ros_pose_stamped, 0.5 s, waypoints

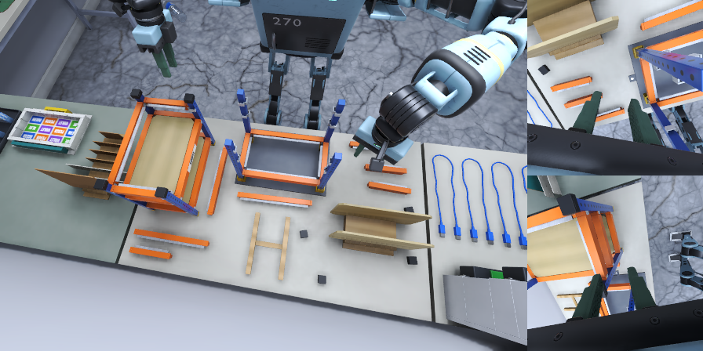R 405 -337 330, 21 0 -98, -98 -2 -21, 36. L 551 224 239, 0 0 -100, -50 -87 0, 39. Base. Camera 851 28 834, -33 -10 -94, -17 98 -5
right_pose: {position: {x: 0.4050, y: -0.3372, z: 0.3299}, orientation: {x: -0.709, y: 0.697, z: -0.073, w: 0.075}}
right_gripper: {position: 0.0356}
left_pose: {position: {x: 0.5512, y: 0.2241, z: 0.2389}, orientation: {x: 0.967, y: -0.257, z: 0.000, w: 0.002}}
left_gripper: {position: 0.0392}
base: {forward: 0.0000, left: 0.0000, turn_left: 0.000}

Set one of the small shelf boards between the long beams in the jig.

right_pose: {position: {x: 0.4052, y: -0.3373, z: 0.3297}, orientation: {x: -0.709, y: 0.697, z: -0.073, w: 0.075}}
left_pose: {position: {x: 0.6333, y: 0.2427, z: 0.2029}, orientation: {x: 0.792, y: -0.611, z: 0.003, w: 0.001}}
base: {forward: 0.0002, left: 0.0001, turn_left: 0.000}
